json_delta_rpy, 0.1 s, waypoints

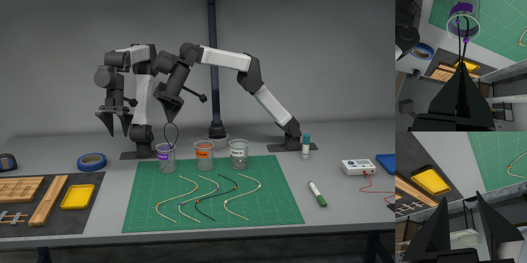R 255 -351 986, 42 -7 -90, 20 98 2, 45. L 189 -175 1000, 15 -48 -87, 96 30 0, 3. Camera 1515 -85 1535, -91 0 -40, 2 100 -4

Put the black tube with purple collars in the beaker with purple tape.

{"right": {"position": {"x": 0.2, "y": 0.0, "z": -0.4}, "rotation": {"roll": -0.2, "pitch": 0.2, "yaw": -0.1}}, "left": {"position": {"x": 0.9, "y": 2.5, "z": -18.9}, "rotation": {"roll": 2.7, "pitch": 0.7, "yaw": 0.0}}}
